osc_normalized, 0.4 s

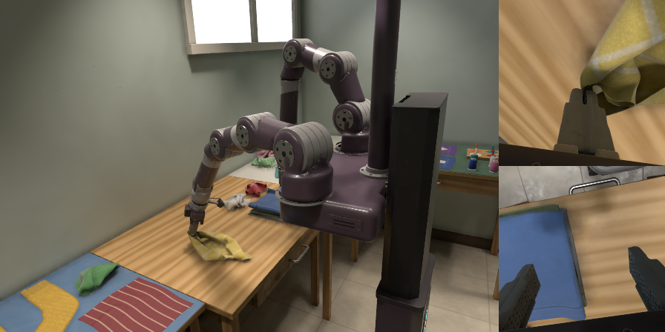R 333 -262 987, 0 1 -100, -2 100 1, 93. L 622 13 842, 38 0 -93, -66 70 -27, 2. Base. Camera -238 831 1485, 54 -78 -32, -83 -55 -7

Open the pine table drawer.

[0.000, 0.001, -0.027, 0.000, 0.000, 0.000, -0.98, 0.110, 0.002, -0.073, -0.005, -0.055, -0.001, 0.88, 0.000, 0.000, 0.000]
